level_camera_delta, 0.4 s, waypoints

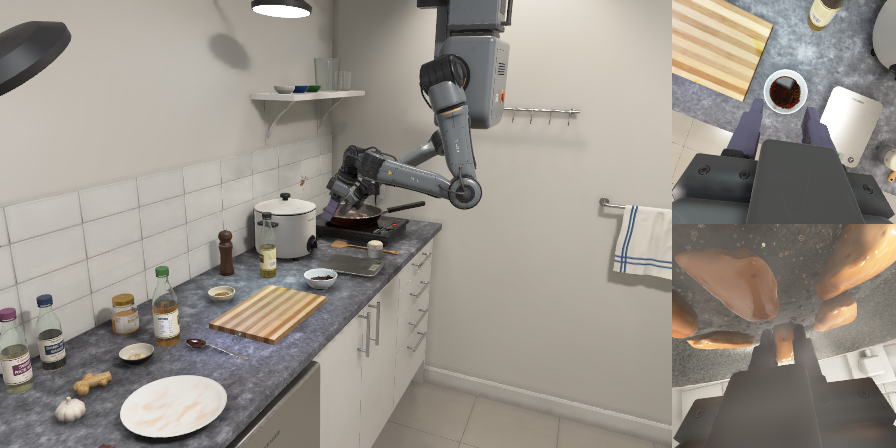R 34 617 2328, -61 74 28, -50 -7 -87, 23. L -17 442 1652, -41 91 8, 20 0 98, 46. Base. Camera 708, 0 28 96, 100 -1 0

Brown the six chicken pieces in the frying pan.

R499500500503500507499 L500500500 B500500500
